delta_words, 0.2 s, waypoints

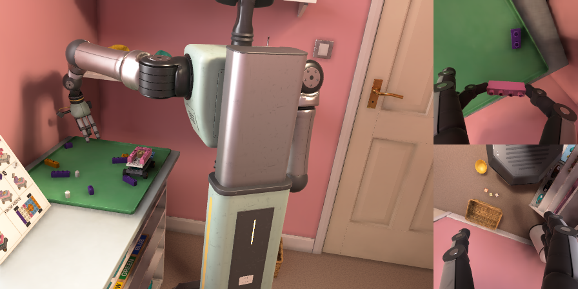R 136 708 1436, 0 100 0, -94 0 -33, 126, tips 0 -75 145, 23 74 147, 0 74 147, -23 74 147. L -525 647 1531, 13 98 12, -63 -1 77, 57, tips 0 39 140, 23 -89 139, 0 -35 139, -23 -89 139. Base. Camera 716, 3 39 92, 100 -9 0

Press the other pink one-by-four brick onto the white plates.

R right 0 tipaway 0 L right 30 up 33 near 27 cw 14 close 15t500475491i500504502m500534486r500507504 B500500500
